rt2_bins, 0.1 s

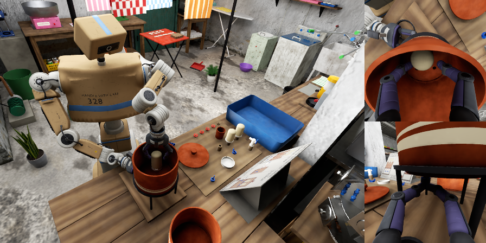R 485 159 96, 68 71 17, 73 -69 -2, 0, tips 0 -6 145, 0 7 146. L 500 174 223, 0 0 -100, 34 94 0, 50, tips 0 33 146, 0 -33 147. Base. Camera 1032 44 907, -70 30 -65, 33 94 9

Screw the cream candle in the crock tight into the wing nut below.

0 128 128 128 128 128 128 255 128 128 128 128 128 128 128 128 128 128 128 128 155 128 128 128 128 128 128 128 128 128
